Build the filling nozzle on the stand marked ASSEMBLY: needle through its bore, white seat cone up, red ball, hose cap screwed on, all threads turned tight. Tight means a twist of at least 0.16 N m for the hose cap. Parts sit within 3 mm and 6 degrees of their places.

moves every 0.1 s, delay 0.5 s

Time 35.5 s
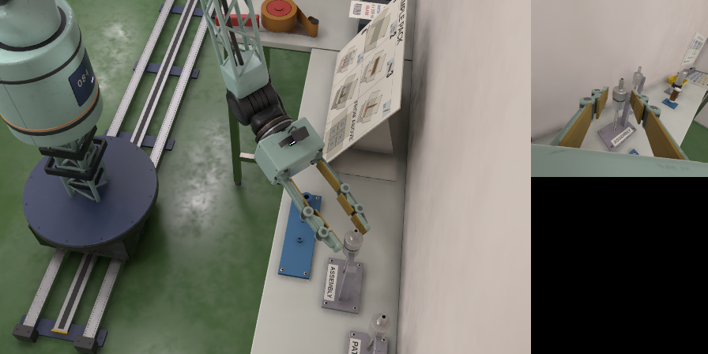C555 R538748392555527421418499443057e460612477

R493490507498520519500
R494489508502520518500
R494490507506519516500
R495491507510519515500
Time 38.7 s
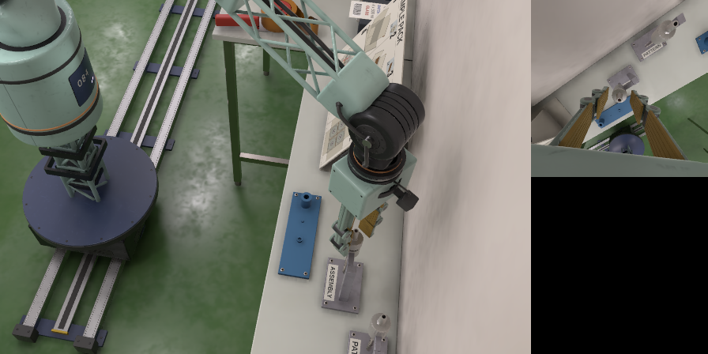C555 R542745386500600500422500438044e455624457

R500500500500534500500
R500500500500540500500
R500500500500541500500
R500500500500541500500
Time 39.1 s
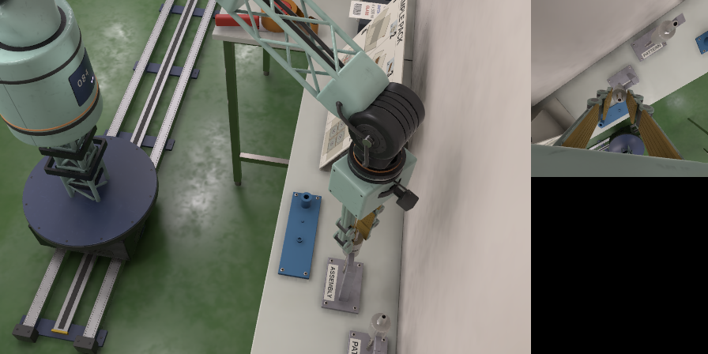C555 R542745386500600500420499440036e455624457

R500500500500541500500
R500500500500541500500
R500500500500541500500
R500500500500541500500
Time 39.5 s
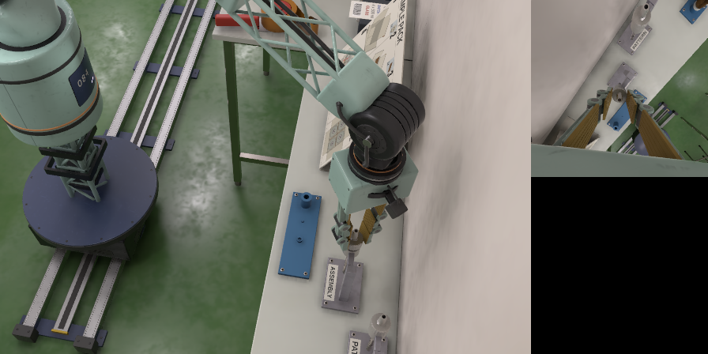C555 R542745386500600500401500483036e455624456

R500500500500541500500
R500500500500541500500
R500500500499541500500
R500500500499541500500
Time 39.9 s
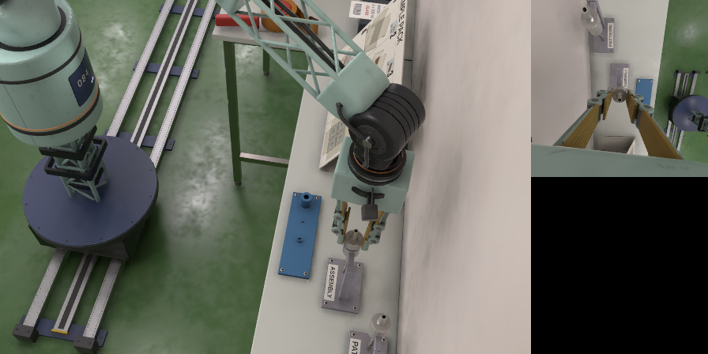C555 R542745386500600500410500543036e455624456

R500500500500540500500
R500500500500540499500
R500500500500541500500
R500500500500541500500
